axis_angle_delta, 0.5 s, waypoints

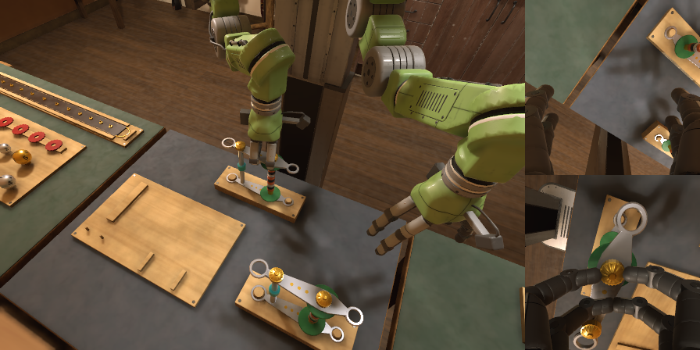R 341 54 1030, 0 0 -100, 94 33 0, 20, tips 18 -18 131, 18 18 131, -18 6 130, -18 -5 130. L 421 395 1081, 0 0 -100, 59 -81 0, 126, tips 18 74 147, 18 -74 147, -18 -74 147, -18 74 147. Base. Camera 768 258 1540, -57 -28 -77, -45 89 1

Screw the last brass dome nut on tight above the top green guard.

right position: -0.9 0.0 0.0; rotation: 0.00 0.00 -1.00 29.0; gripper: 2.4; thumb: 0.0 -0.3 0.0; index: 0.0 0.3 0.0; middle: 0.0 0.3 0.0; ring: 0.0 -0.3 0.0
left position: 0.0 0.0 0.0
base: 0.0 0.0 0.0
